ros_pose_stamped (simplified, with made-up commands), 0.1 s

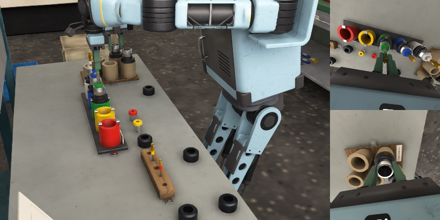R 343 -518 125, 0 0 -100, -99 -14 0, 40. L 489 -90 220, 0 0 -100, 0 -100 0, 11. Base. Camera 650 1184 727, -27 -84 -48, -95 31 0
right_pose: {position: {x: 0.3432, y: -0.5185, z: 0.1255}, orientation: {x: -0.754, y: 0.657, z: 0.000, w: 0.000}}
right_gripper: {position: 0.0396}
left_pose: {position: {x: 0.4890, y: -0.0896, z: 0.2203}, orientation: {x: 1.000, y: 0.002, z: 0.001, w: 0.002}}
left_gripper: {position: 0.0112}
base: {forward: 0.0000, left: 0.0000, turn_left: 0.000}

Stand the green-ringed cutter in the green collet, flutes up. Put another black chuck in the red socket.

right_pose: {position: {x: 0.3432, y: -0.5185, z: 0.1258}, orientation: {x: -0.754, y: 0.656, z: -0.003, w: 0.004}}
right_gripper: {position: 0.0308}
left_pose: {position: {x: 0.4890, y: -0.0895, z: 0.2152}, orientation: {x: 1.000, y: 0.002, z: 0.001, w: 0.002}}
left_gripper: {position: 0.0002}
base: {forward: 0.0000, left: -0.0001, turn_left: 0.000}
